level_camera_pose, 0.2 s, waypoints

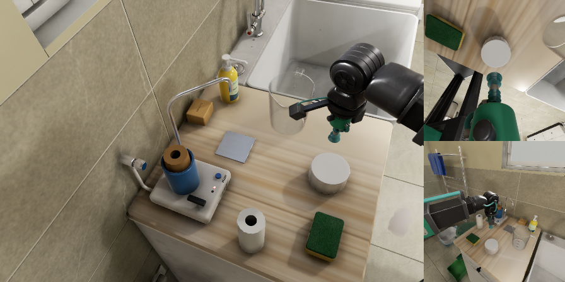R 201 585 421, 0 100 0, -33 0 95, 40. Camera 770, -8 80 59, 99 10 0
R550646355500600500467500595040

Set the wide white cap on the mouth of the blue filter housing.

R554658356500600500471500596040
